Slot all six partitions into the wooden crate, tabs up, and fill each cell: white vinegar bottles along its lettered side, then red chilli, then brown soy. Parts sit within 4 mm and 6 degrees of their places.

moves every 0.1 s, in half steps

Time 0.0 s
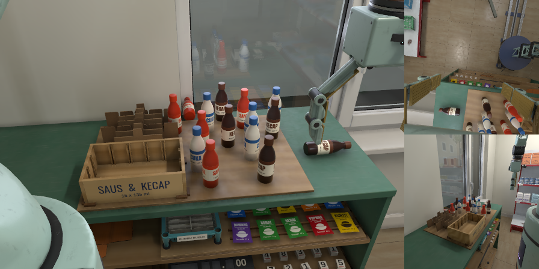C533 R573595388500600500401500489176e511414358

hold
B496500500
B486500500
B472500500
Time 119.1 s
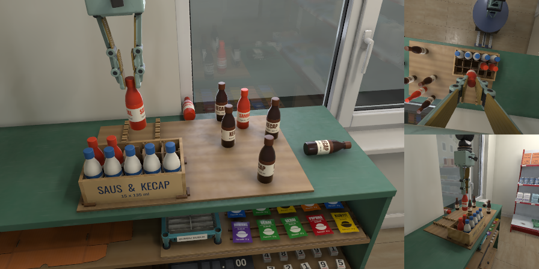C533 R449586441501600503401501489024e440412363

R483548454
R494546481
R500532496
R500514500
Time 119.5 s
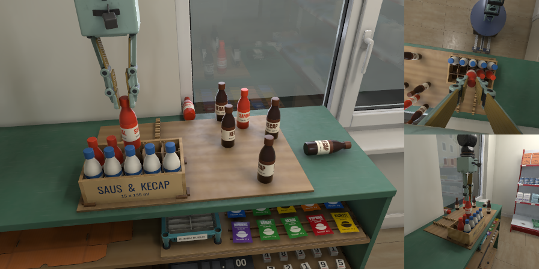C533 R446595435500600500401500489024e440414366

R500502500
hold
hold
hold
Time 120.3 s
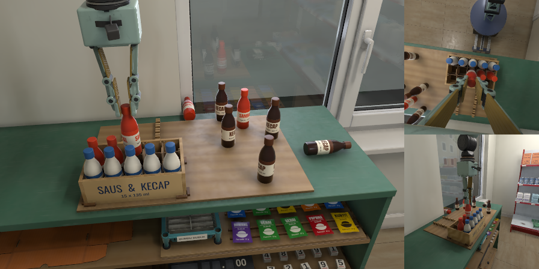C533 R446601434500600500401500489024e440418371

R500550500
R500554500
R500562500
R500566498
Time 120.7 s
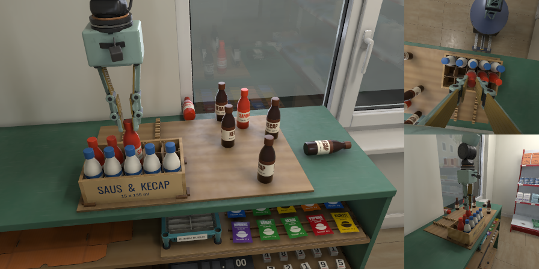C533 R446613435500600500401500489024e441425379

R500560500
R500544500
R500522500
hold
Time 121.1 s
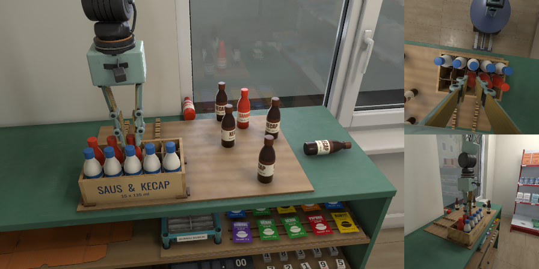C533 R446623435500600500401500489024e442431386

hold
R500502500500500500510
R500502500500500500508
hold
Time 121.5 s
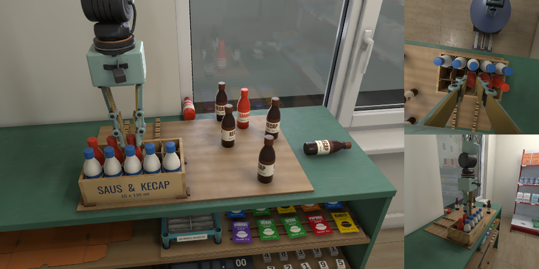C533 R446623434500600500401500489033e442431386

hold
R500496500
R500478500
R502456502
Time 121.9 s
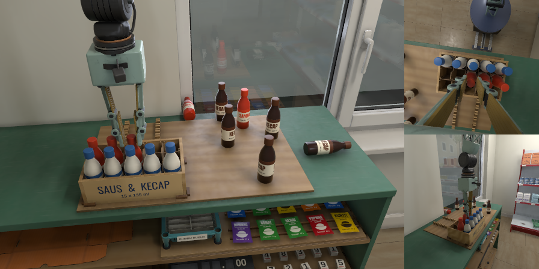C533 R446622434500600500401500489032e441430385

R509434507
R522426518498500500510
R549436541
R575456567
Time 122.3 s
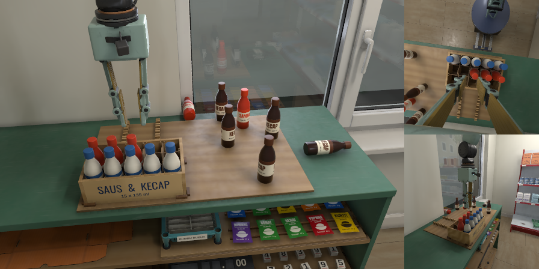C533 R451607439500600501401500489041e444422376

R593478583
R598488586
R600494588
R602496590
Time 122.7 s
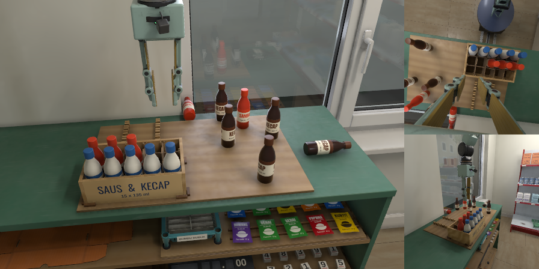C533 R471603456499600499401499489042e455429382

R602494590
R602494588
R604496588
R604498590
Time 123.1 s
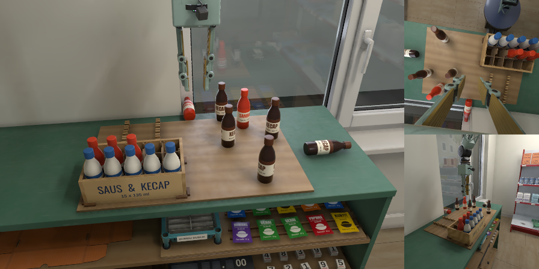C533 R492601474498600498401498489042e467441390

R602500590
R600506590
R602514590
R600526586
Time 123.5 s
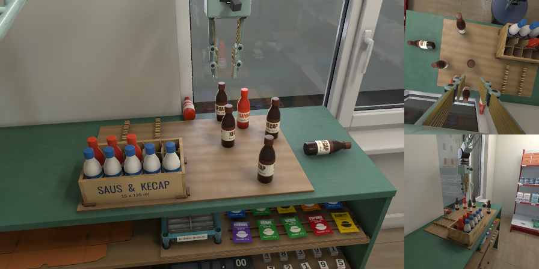C533 R514602493498600498401498489042e479458399

R588542575
R571558563
R542560540
R518552518
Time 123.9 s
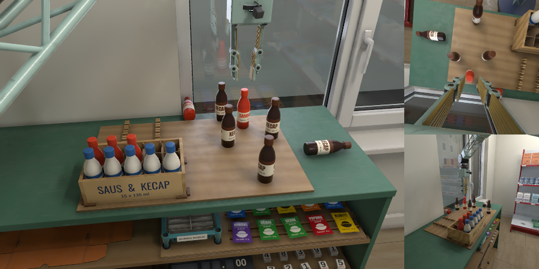C533 R529611505498600497401498489042e488479408

R502530504
R500516502
R500506500
hold
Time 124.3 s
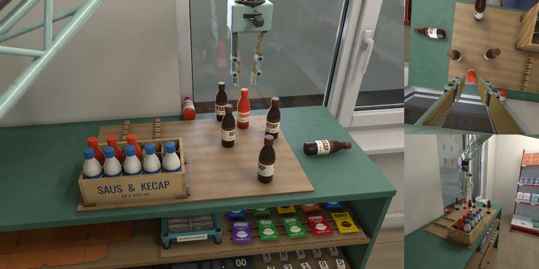C533 R529616506500600499401500489042e488480408

hold
hold
R500520500
R500538500
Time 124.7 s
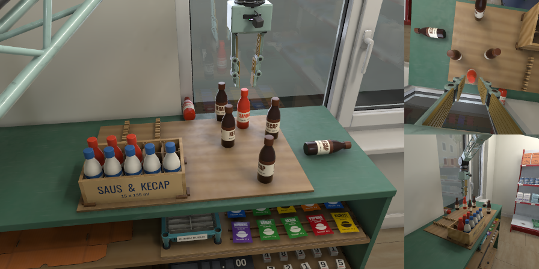C533 R529617506500600500401500489042e488480408

R500548502
R500538502502500500460
R498520500502500500460
R500508498500500500460
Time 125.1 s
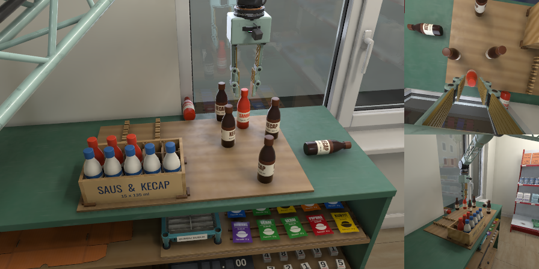C533 R529625506500600500401500489040e489485410

R500500500500500500460
hold
hold
R500496500
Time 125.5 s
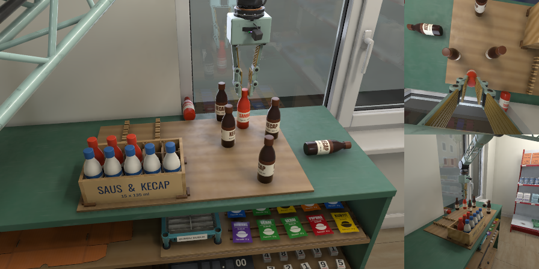C533 R529625506500600500401500489024e489485410

R500478500
R498450500
R493412495
R489384487
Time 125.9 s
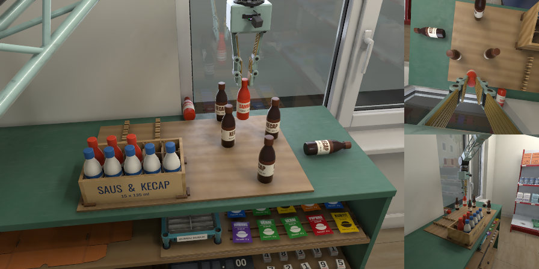C533 R528612505500600501401500489024e487478408

R475372472
R462374460498500500500
R444390444
R430406429
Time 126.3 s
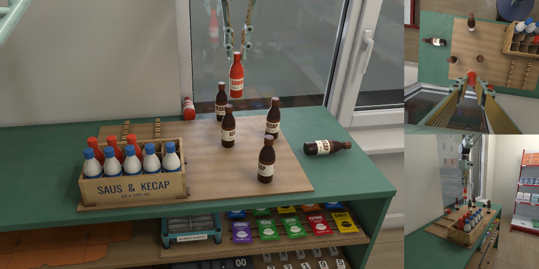C533 R519588496501600502401501489024e480455397

R419428416
R410446409
R405462403
R405476401
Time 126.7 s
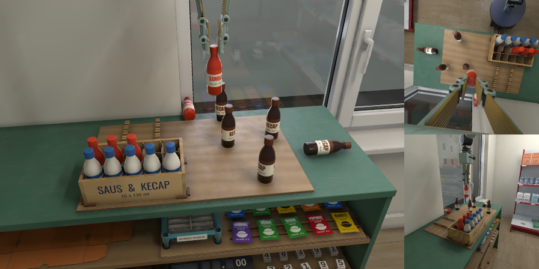C533 R500578477502600503401502490024e468433382

R403486402
R403492402
R403498400
R403506400
